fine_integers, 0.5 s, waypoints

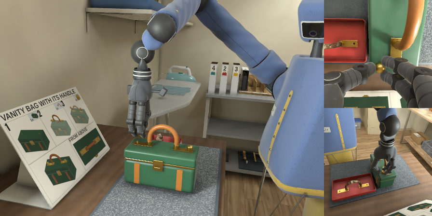R 659 200 171, 0 1 -100, 17 99 1, 8, tips 0 -15 176, 15 15 177, -15 15 177. Camera 497 1051 496, 10 -96 -27, -99 -12 5
65904,20046,17088,-2689,-31285,-125,767,0,-1504,17575,1517,1518,17726,-1517,1508,17749

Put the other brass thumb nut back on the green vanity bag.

66104,23192,17196,-6769,-30610,-56,0,0,-872,17278,1517,914,17525,-1517,1164,17606
